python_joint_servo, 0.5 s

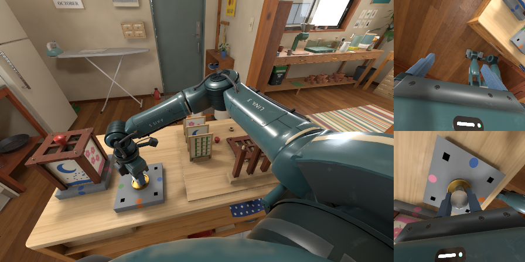R joints 92 18 -110 90 -88 70 146, 462 -46 61, 0 0 -100, -96 -26 0, 34. L joints -5 116 23 109 120 -97 27, 352 385 342, 0 0 -100, 0 -100 0, 110. Torso joints 393. Base. Head -35 40. Camera 99 -49 530, 63 -44 -64, -57 -82 0
right.servo_j([1.599, 0.316, -1.924, 1.564, -1.538, 1.225, 2.540])
right.gripper.move(0.034)
left.servo_j([-0.081, 2.016, 0.396, 1.909, 2.092, -1.684, 0.478])
left.gripper.move(0.110)
torso.move(0.393)
base.move(0.000, 0.000, 0.000)
head.move(-0.610, 0.697)

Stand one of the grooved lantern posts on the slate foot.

right.servo_j([1.603, 0.317, -1.922, 1.566, -1.535, 1.228, 2.547])
right.gripper.move(0.047)
